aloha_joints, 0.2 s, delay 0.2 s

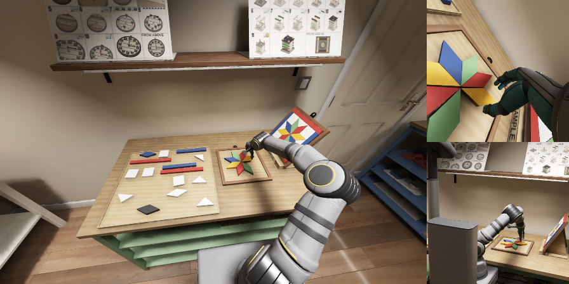R joints 59 46 58 92 -65 32 22, 589 -139 61, 0 -14 -99, 100 1 0, 47, tips 12 9 105, 20 69 105, 6 69 106. Torso joints 512. Base. Camera 24 148 645, 76 -10 -64, -12 -99 0
[1.022, 0.805, 1.018, 1.612, -1.137, 0.557, 0.393, 0.59, 0.012, 0.009, 0.105, 0.020, 0.069, 0.105, 0.006, 0.069, 0.106, 0.512, 0.000, 0.000, 0.000]

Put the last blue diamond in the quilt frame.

[1.020, 0.804, 1.017, 1.613, -1.138, 0.557, 0.396, 0.59, 0.013, 0.009, 0.105, 0.020, 0.070, 0.105, 0.006, 0.070, 0.106, 0.512, 0.002, 0.033, 0.000]
